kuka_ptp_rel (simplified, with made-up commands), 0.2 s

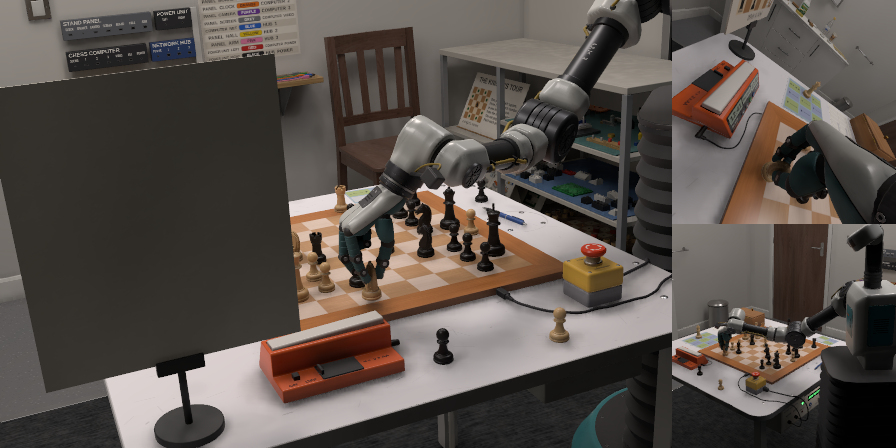R joints 43 20 58 -9 -71 44, 608 -491 73, 0 0 -100, 61 -79 0, 7, tips 15 32 125, 25 53 126, 7 54 125, -10 40 61, -21 39 55. Torso joints 306. Base. Camera 1717 44 591, -83 -44 -33, -44 89 -7

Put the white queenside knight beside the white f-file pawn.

PTP_REL {A1 0.12, A2 0.13, A3 1.01, A4 0.18, A5 -1.10, A6 -0.29}
GRIP(0.0)
SET_little({little_x -0.2, little_y 1.1, little_z -1.5})
